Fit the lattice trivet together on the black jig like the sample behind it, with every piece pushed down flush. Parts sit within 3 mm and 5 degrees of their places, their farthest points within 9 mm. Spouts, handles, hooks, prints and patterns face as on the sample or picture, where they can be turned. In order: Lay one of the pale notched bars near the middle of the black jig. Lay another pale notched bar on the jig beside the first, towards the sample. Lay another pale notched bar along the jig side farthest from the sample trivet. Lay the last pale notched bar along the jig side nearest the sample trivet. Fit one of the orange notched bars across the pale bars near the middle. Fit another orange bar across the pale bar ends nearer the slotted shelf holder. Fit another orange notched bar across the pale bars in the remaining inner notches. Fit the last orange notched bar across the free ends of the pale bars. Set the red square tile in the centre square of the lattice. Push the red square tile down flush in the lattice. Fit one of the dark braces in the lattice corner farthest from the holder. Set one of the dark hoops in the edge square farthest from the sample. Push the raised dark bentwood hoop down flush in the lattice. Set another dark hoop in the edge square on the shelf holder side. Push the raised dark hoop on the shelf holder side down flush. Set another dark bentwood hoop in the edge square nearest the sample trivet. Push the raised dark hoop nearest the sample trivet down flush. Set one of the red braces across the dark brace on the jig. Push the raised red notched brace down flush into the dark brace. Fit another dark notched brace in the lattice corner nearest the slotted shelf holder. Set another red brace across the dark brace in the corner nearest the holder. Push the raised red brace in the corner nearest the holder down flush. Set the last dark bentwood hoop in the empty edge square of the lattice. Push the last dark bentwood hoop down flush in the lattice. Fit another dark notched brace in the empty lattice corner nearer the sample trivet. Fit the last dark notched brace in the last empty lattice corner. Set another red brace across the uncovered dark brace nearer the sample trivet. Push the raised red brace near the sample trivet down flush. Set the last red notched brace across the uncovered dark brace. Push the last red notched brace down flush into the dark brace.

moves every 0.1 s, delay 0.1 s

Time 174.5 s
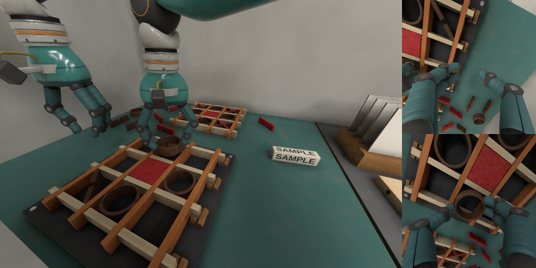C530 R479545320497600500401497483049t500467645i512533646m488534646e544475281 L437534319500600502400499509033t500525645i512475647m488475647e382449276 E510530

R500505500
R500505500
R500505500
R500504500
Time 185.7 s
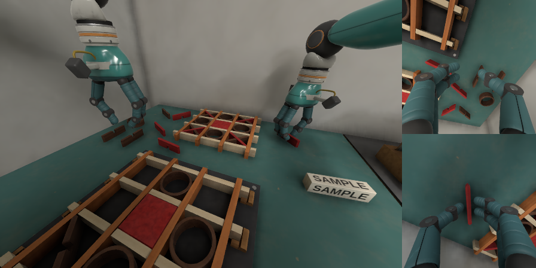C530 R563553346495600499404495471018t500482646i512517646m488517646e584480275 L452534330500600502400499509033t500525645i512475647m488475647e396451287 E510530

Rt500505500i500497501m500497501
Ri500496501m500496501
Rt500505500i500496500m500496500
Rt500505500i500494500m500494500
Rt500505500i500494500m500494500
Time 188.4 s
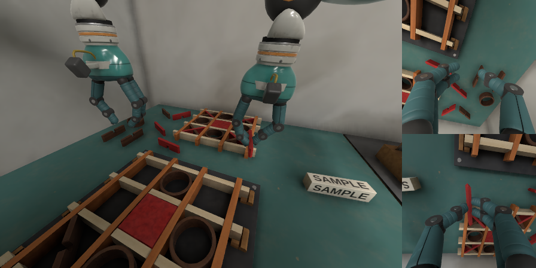C530 R519541315494600504405493531001t500491644i512510647m488510647e587470275 L452534330500600502400499509033t500525645i512475647m488475647e396451287 E510530

R452500468500520501500
R452499467500519501500
R451499467500519502500
R451500467501519502500
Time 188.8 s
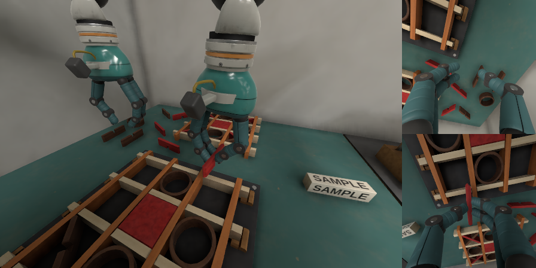C530 R498541300494600506418491557001t500491644i512510647m488510647e574471279 L452534330500600502400499509033t500525645i512475647m488475647e396451287 E510530

R451500467501519501500
R451500467500519501500t500529481i500473485m500474485e454501506
R451499467500520501500
R452500468500520501500
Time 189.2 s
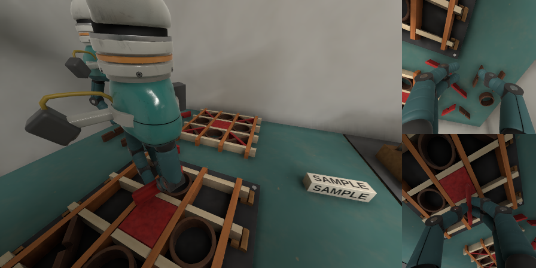C530 R477541285495599509438490577001t500491644i512510647m488510646e555472282 L452534330500600502400499509033t500525645i512475647m488475647e396451287 E510530

R452501468501519501500
R456502470501517501500
R467505477500513501500
R480508486500509501500
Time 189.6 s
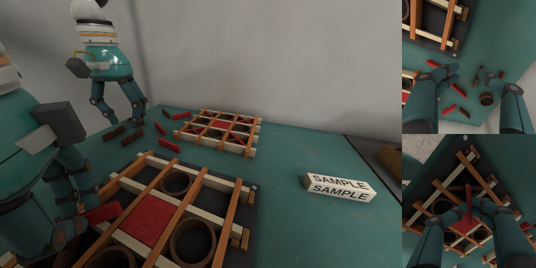C530 R459542272497599511459489590001t500491644i512510647m488510646e535475279 L452534330500600502400499509033t500525645i512475647m488475647e396451287 E510530

R492506494500505501500
hold
R500500500
hold
hold
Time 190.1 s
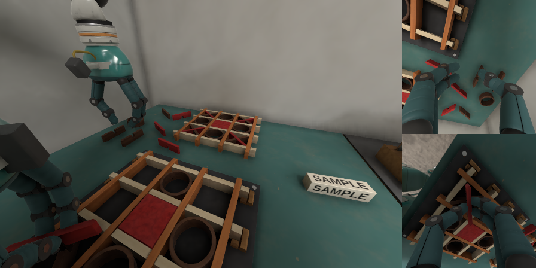C530 R457544271497599511463489592001t500491644i512510647m488510646e532476278 L452534330500600502400499509033t500525645i512475647m488475647e396451287 E510530

R500501501501499501500
R499502501
R499502501501500501500
R500502500
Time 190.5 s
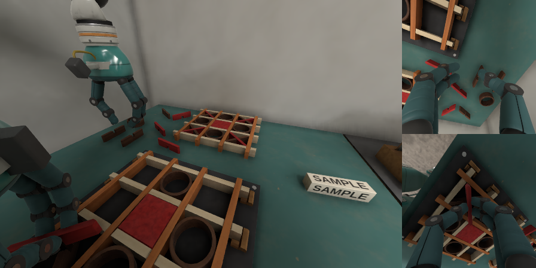C530 R456544271495599512463487592001t500491644i512510647m488510646e532477278 L452534330500600502400499509033t500525645i512475647m488475647e396451287 E510530

hold
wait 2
R500501500
hold
R500503500
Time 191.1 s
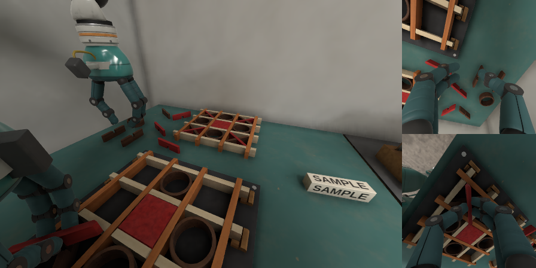C530 R456545271495599512463487592001t500491644i512510647m488510646e533477278 L452534330500600502400499509033t500525645i512475647m488475647e396451287 E510530

R500504500
R500505500
R500505500
R500505500 L500500500
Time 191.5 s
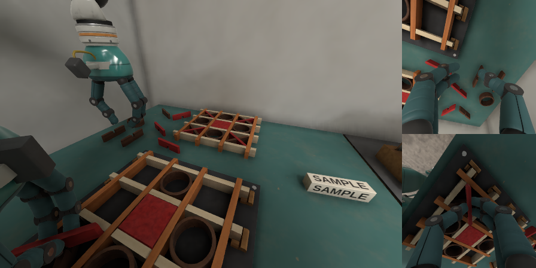C530 R456546271495599512463487592001t500491644i512510647m488509646e533478278 L452534330500600502400499509033t500525645i512475647m488475647e396451287 E510530

hold
hold
R501502500t500522487i500479489m500479489
R501501500t500508497i500492497m500492497
R500501500500500500500t500499500i500501500m500501500
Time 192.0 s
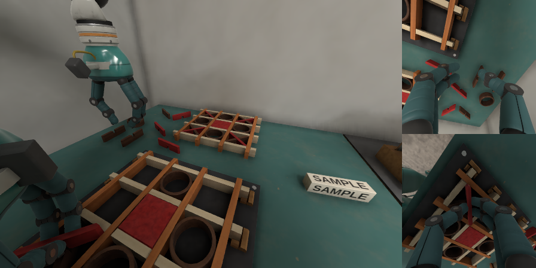C530 R456547271495599512463487592001t500491644i512510647m488510646e533478278 L452534330500600502400499509033t500525645i512475647m488475647e396451287 E510530

R500500500t500498500i500502500m500502500
R500497500t500497500i500503500m500503500
R500493500t500497500i500503500m500503500
R500489500
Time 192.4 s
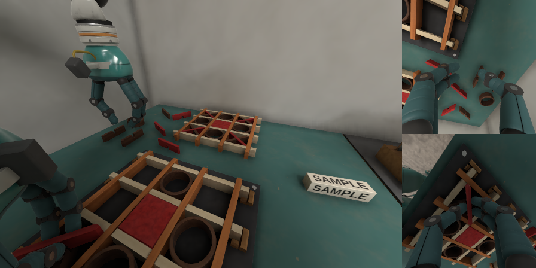C530 R456546271495599512463487592008t500488645i512512647m488513647e533477278 L452534330500600502400499509033t500525645i512475647m488475647e396451287 E510530

R501488499499500500500i500502500m500502500
R503493495493500498500t500498500
R503498492488500496500e497500499
R502500494491500496500i500501500
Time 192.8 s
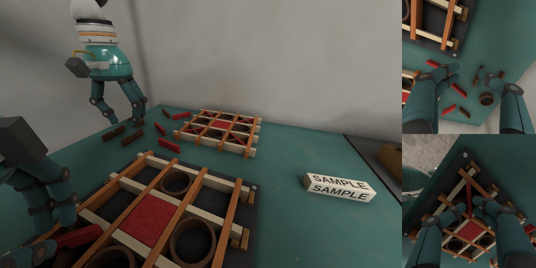C530 R457542269497600506463494593012t500485645i512514647m488515647e533476278 L452534330500600502400499509033t500525645i512475647m488475647e396451287 E510530

R501501497t500499500
hold
hold
hold
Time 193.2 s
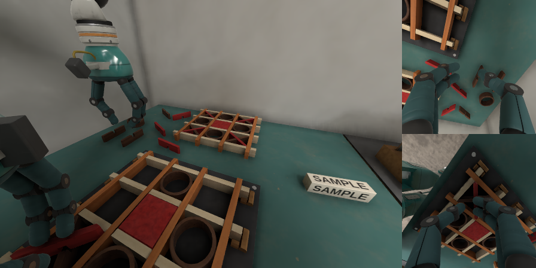C530 R458543268500600500462500593014t500484645i512515647m488515647e532476278 L452534330500600502400499509033t500525645i512475647m488475647e396451287 E510530

R500501501
R499504501
R499505500
R500505500
R500507499
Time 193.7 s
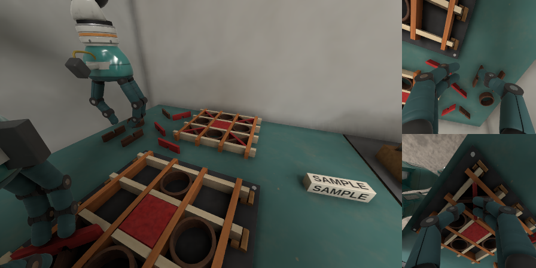C530 R457544268499600501462499593013t500484645i512515646m488514646e532477278 L452534330500600502400499509033t500525645i512475647m488475647e396451287 E510530

R500508500
R500509500m500503501
R500509500
R500510499i500503501m500505502
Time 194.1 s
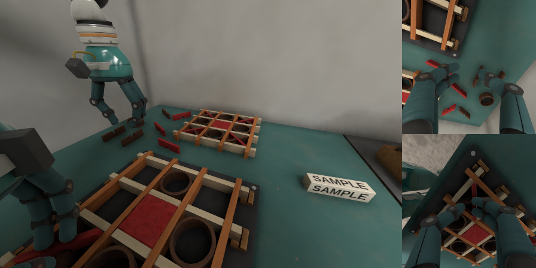C530 R457545269499600501463499593011t500484645i512513645m488512645e532478278 L452534330500600502400499509033t500525645i512475647m488475647e396451287 E510530

R500511499i500504502m500506503
R500510499i500504502m500506503
R500506499i500503502m500505503
Ri500503502m500505503
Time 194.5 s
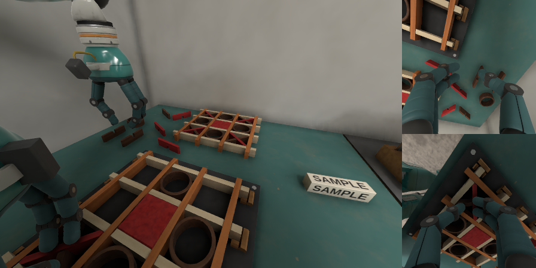C530 R457547268500600501463499593013t500484645i512515646m488514646e532479278 L452534330500600502400499509033t500525645i512475647m488475647e396451287 E510530

Rt500499501
Rm500505502
Ri500503501
Rt500498501m500506502
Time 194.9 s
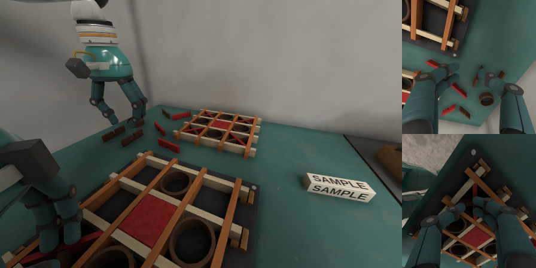C530 R457547268499600501463499593013t500485645i512515647m488515647e532479278 L452534330500600502400499509033t500525645i512475647m488475647e396451287 E510530

R500498500
R500486500
R510476501i500501500m500502500
R528475503i500498500m500497499
R543480504t500500499i500498499m500496498
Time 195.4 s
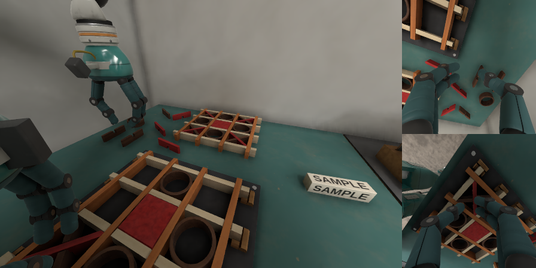C530 R461540269500600501462499593018t500483646i512518647m488519648e538475280 L452534330500600502400499509033t500525645i512475647m488475647e396451287 E510530

R551487504
R555493504m500498499
R556496505e556494499
R556497505e557493494
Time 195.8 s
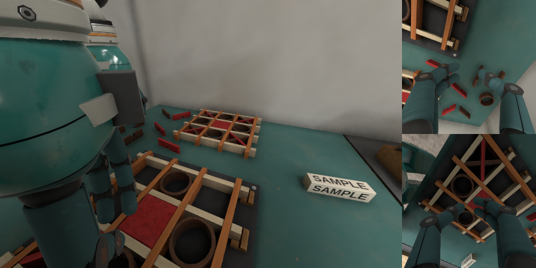C530 R483535271499600501462499593015t500483645i512515647m488516647e562472281 L452534330500600502400499509033t500525645i512475647m488475647e396451287 E510530

R556497505e557494490
R556496505e556494485
R555497504e555495480
R554497505e553493475
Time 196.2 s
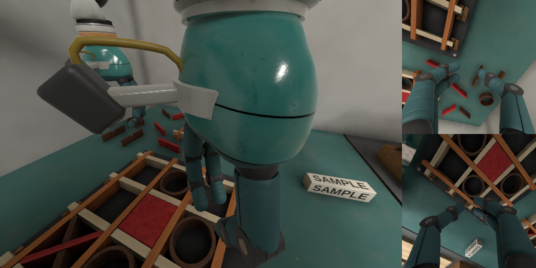C530 R508533273499600501462499593015t500483645i512515647m488516646e587470275 L452534330500600502400499509033t500525645i512475647m488475647e396450287 E510530

R553499504e550493472
R544502503
R529506503
R515507502
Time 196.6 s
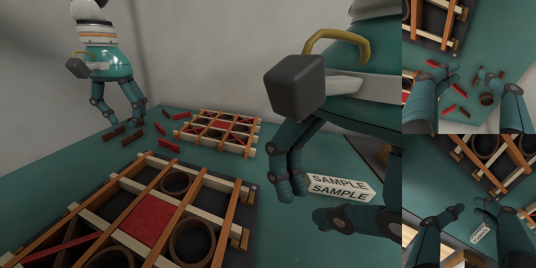C530 R529533275499600501462499593015t500483645i512515647m488516646e604468264 L452534330500600502400499509033t500525645i512475647m488475647e396451287 E510530

R506504501
hold
R500500500500500500500
hold
B500500496
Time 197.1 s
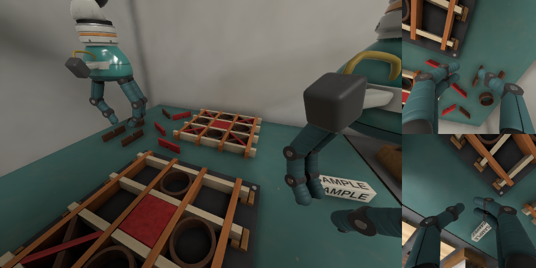C530 R531535276499600500462499593015t500483645i512515647m488516646e606468263 L452534330500600502400499509033t500525645i512475647m488475647e396451287 E510530

B500500486
B500500472
R500500500 B501500457
B501500445
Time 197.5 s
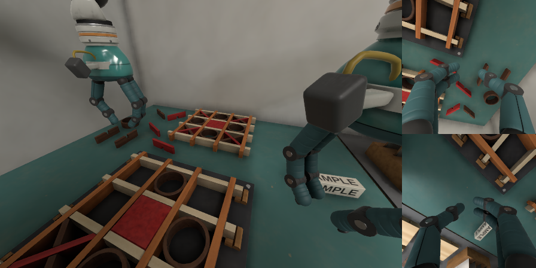C530 R531535276499600500462499593015t500483645i512515647m488516646e607468261 L452534330500600502400499509033t500525645i512475647m488475647e398451289 E510530

B501500436
B501500431
B501500429
B502500430
